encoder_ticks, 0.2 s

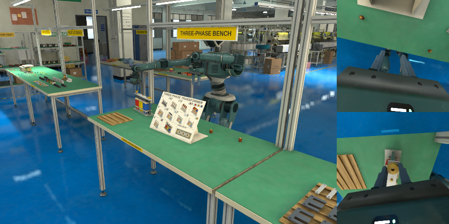R joints 80 55 -81 49 -95 86 -105, 538 -521 976, 0 0 -100, -99 -17 0, 30. L joints 107 36 -93 106 -75 93 -110, 420 123 1124, 0 0 -100, 0 -100 0, 43. Torso joints 460. Base. Camera 1843 1436 1506, -63 -72 -30, -75 66 0
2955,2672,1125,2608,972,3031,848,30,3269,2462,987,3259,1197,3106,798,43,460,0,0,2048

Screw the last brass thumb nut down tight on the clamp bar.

2949,2672,1133,2610,966,3030,1177,0,3269,2462,987,3258,1197,3106,797,43,460,0,0,2048
